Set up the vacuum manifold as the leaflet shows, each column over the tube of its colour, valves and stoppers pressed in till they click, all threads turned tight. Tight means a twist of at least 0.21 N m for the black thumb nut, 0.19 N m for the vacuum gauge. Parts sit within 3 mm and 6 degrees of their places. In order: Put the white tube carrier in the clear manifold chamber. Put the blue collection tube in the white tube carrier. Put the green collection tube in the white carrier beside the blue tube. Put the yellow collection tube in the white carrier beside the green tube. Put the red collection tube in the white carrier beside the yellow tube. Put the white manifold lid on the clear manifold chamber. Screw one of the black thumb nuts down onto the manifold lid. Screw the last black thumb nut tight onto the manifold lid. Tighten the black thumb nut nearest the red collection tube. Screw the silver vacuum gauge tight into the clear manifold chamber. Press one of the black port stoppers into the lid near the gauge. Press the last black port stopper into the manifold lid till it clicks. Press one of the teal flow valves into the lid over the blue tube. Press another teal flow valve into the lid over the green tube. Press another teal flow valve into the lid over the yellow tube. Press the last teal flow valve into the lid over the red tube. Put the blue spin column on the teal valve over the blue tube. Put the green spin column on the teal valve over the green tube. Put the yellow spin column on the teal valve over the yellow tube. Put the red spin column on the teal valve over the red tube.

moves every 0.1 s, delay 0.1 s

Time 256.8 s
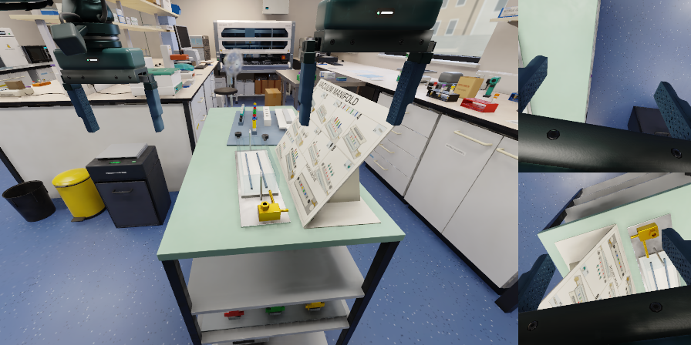C531 R530525320500600499400500498110e586483272 L439537344500600499400500498110e405496279 E499532

hold
R500498500 L500498500
R500493500e500493500 L500493500e500493500
R500487500e500486500 L500487500e500486500
R500482500e500481500 L500481500e500481500
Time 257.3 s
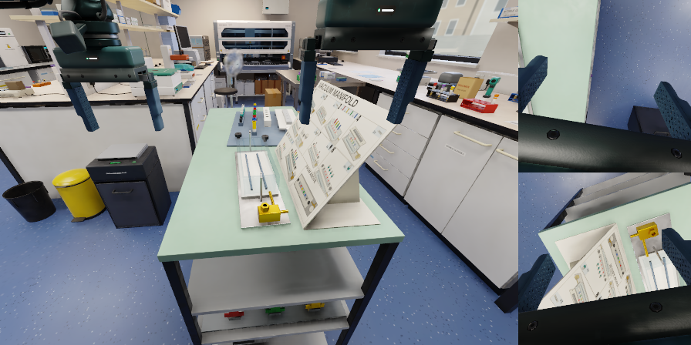C531 R530525320500600499400500498110e586484272 L439537344500600499400500498110e405497279 E499532

R500477500e499479500 L500477500e501479500
R500474500e499478500 L500475500e501478500
R500476499e499479500 L500476500e501479500
R500479500e500480500 L500478500e500480500
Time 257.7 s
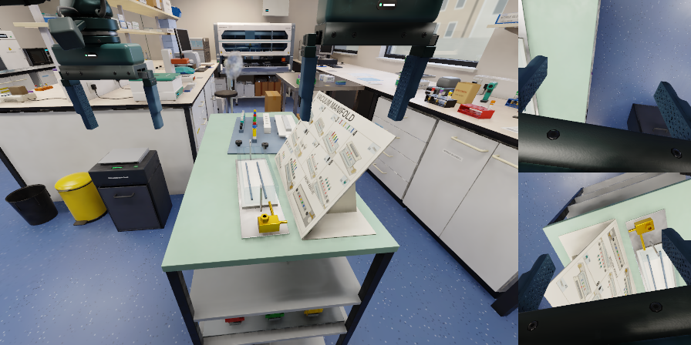C531 R530523320500600499400500498110e586483272 L439536344500600499400500498110e405496279 E499532

R500480500e500480500 L500480500e500480500
R500480500e500480500 L500481500e500480500
R500480500e500480500 L500481500e500480500
R500481500e500480500 L500481500e500480500
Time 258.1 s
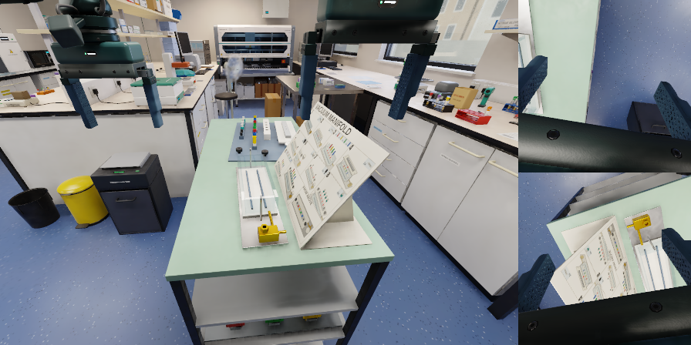C531 R530523320500600499400500498110e586483272 L439536344500600499400500498110e405496279 E499532

R500482500e500480500 L500481500e499480500
R500481500e500480500 L500481500e499480500
R500480500e500480500 L500480500e500480500
R500480500e500481500 L500481500e500480500
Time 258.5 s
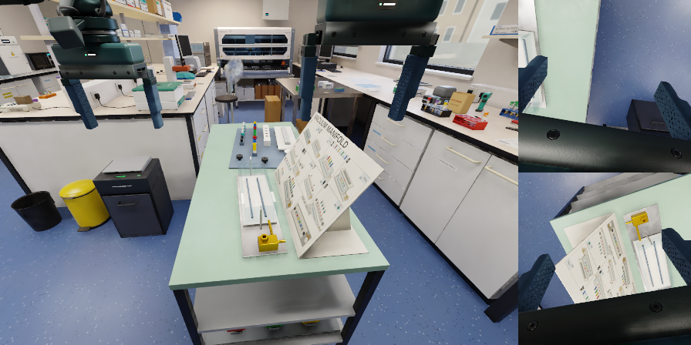C531 R530524320500600499400500498110e586483272 L439536344500600499400500498110e405496279 E499532

R500482500e501481501 L500482500e499481500
R500487500e502481501 L500486500e498482500
R500494500e501489500 L500493500e498489500
L500499500
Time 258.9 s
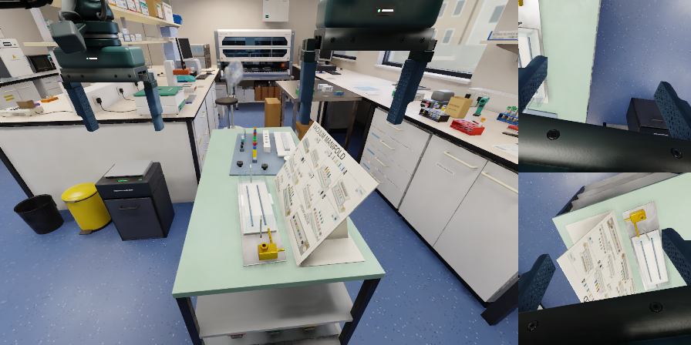C531 R530525320500600499400500498110e586484272 L439537344500600500400500498110e405497279 E499532

hold
hold
hold
hold
E510502
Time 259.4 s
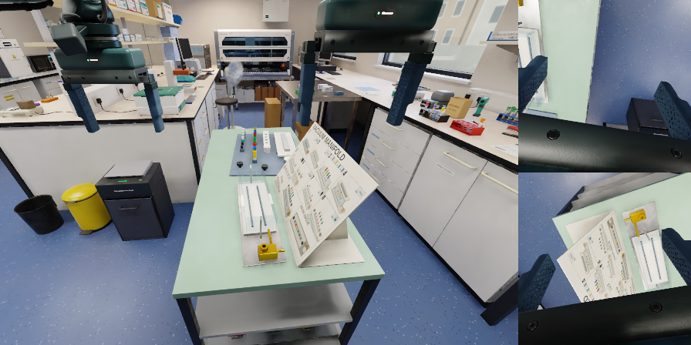C531 R530525320500600499400500498110e586483272 L439538344500600499400500498110e405496279 E499532

E534506
E567511
E599517
E620521
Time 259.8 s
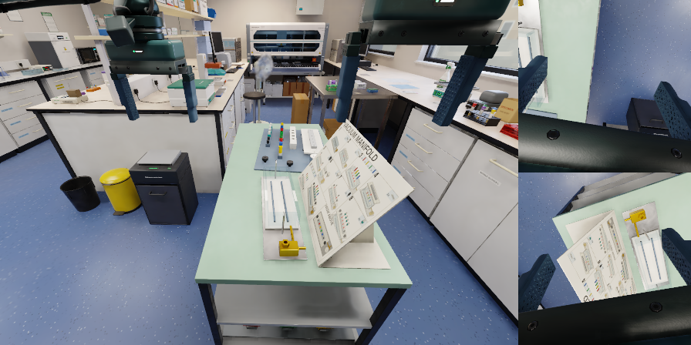C533 R551524311500600499402500521110e594482251 L468537356500600499402500521110e419495300 E513534

E627522
E616520
E591515
E555509
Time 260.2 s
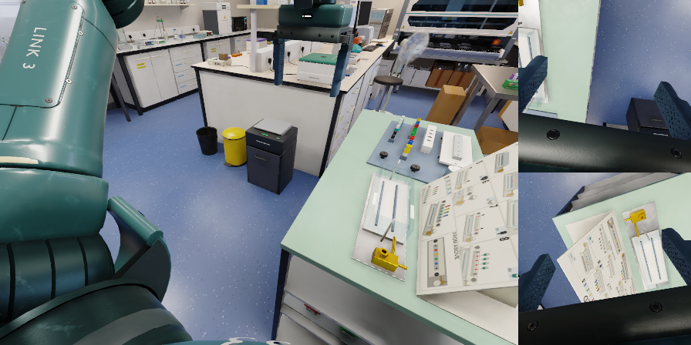C538 R583523280499600500423500563110e594480206 L530535357500600500423500563110e461494330 E540539

hold
hold
hold
hold
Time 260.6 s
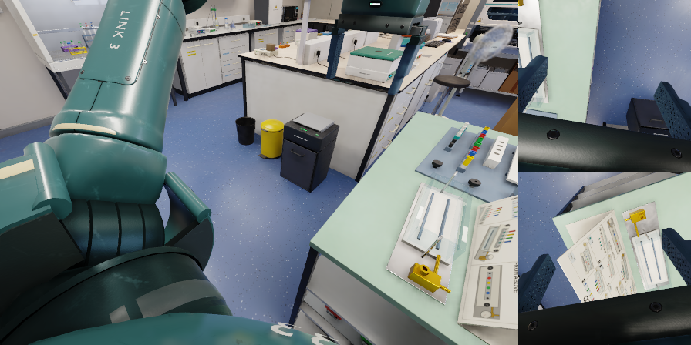C539 R589522268499600500432500573110e590480194 L547534352499600500432500573110e475493334 E547540

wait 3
B499502496
B497505489
B494509482
B492512474
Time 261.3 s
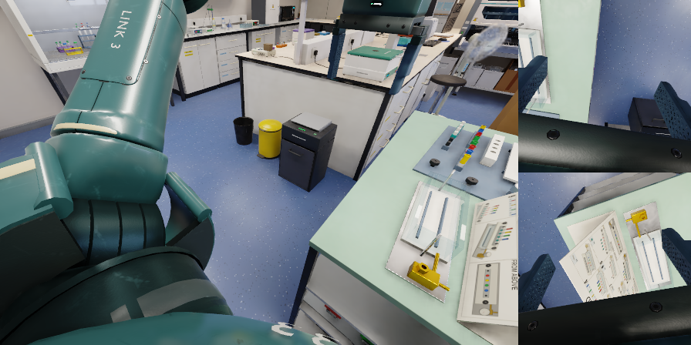C539 R589522268499600500432500573110e591480195 L547534352499600500432500573110e475493334 E547540

B490515467
B488519460
B485523453
B484525447
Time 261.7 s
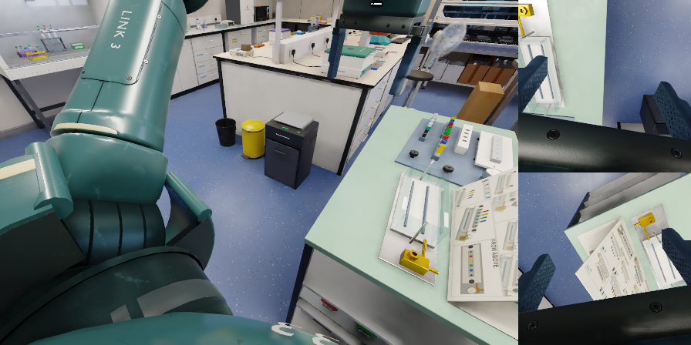C539 R589522268499600500432500573110e590480194 L547534352499600500432500573110e475493334 E547540

B483528442
B482531437
R500500501 B480533432
B479534428
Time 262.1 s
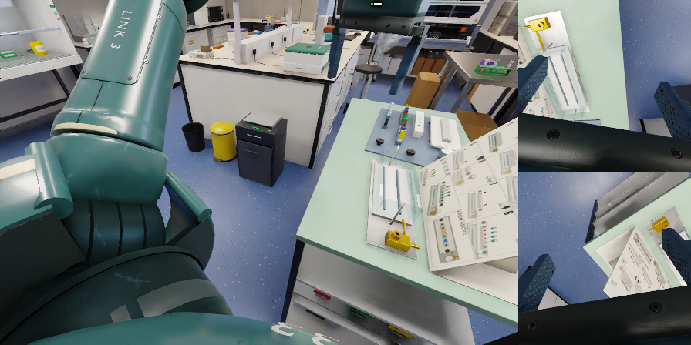C539 R589522268499600500432500573110e593480196 L547534352499600500432500573110e474493333 E547540

B479536426
B478538423
B477539420
B477539419
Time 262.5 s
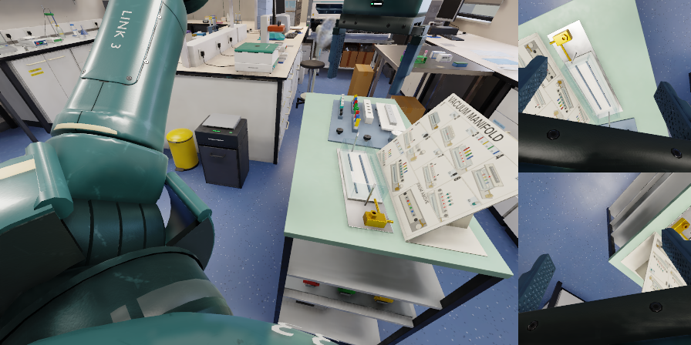C539 R589522268499600500432500573110e590480194 L547534352499600500432500573110e475493334 E547540

B477540418
B477539420
B477539419
B478538420
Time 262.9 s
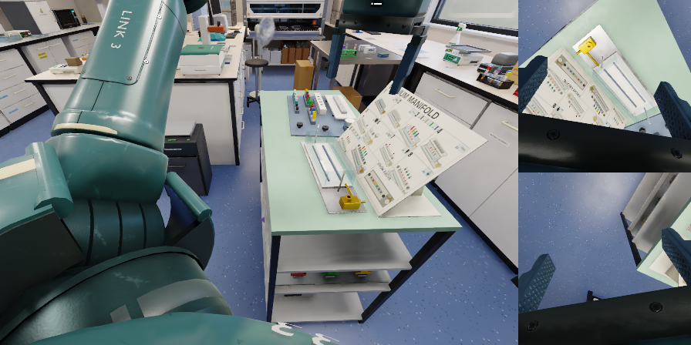C539 R589522268499600500432500573110e590480194 L547534352499600500432500573110e475493334 E547540

B478537423
B479536427
B480534429
B481532433
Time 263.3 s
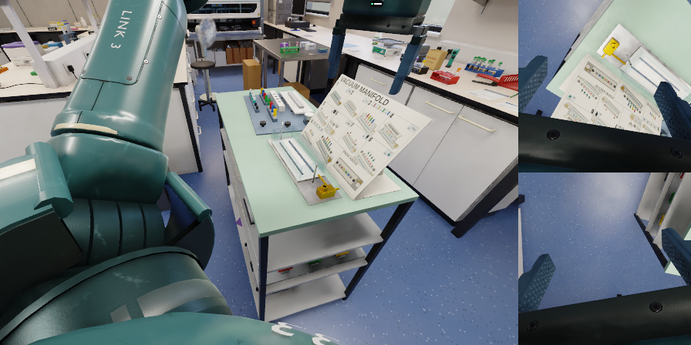C539 R589522268499600500432500573110e593480196 L547534352499600500432500573110e474493333 E547540

B482529439
B483527445
B485523451
B487520457
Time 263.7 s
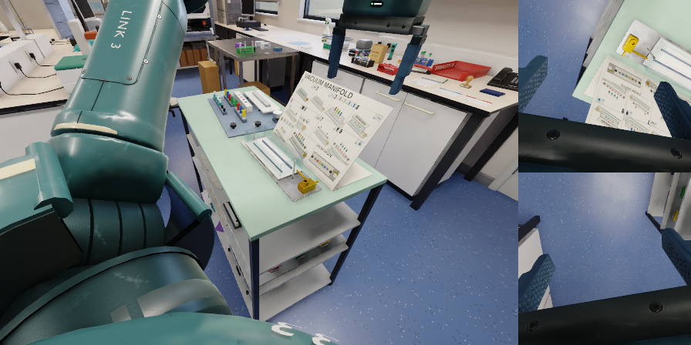C539 R589522268499600500432500573110e593480196 L547534352499600500432500573110e475493334 E547540

B489517463
B491514471
B493511478
B496507485
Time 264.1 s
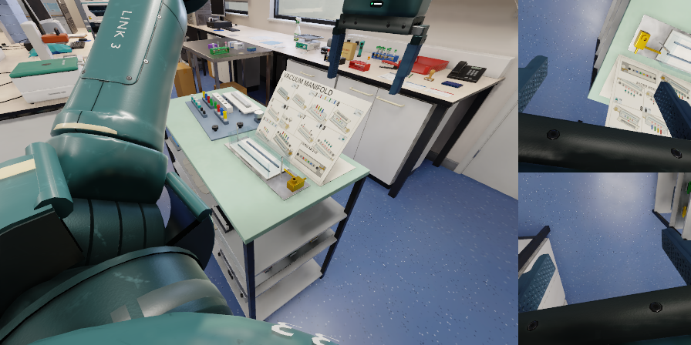C539 R589522268499600500432500573110e591480195 L547534352499600500432500573110e475493334 E547540

B498503492
B498502496
B495503493
B491506487
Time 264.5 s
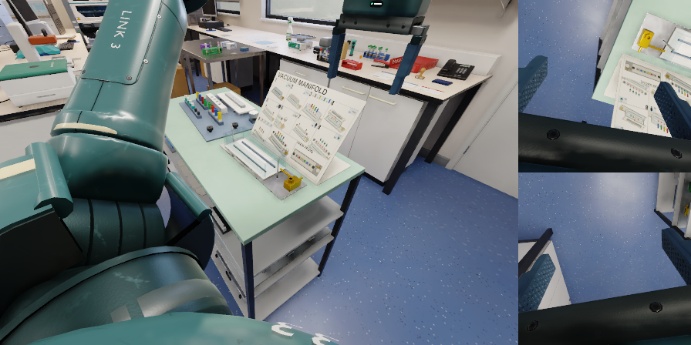C539 R589522268499600500432500573110e590480194 L547534352499600500432500573110e475493334 E547540

B486510479
B482515471
B478518465
B474521459
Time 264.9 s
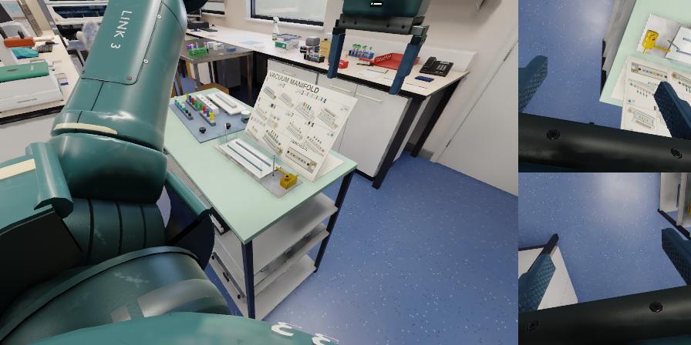C539 R589522268499600500432500573110e592480196 L547534352499600500432500573110e475493334 E547540

B471523454
B467526447
B464529442
B461532437
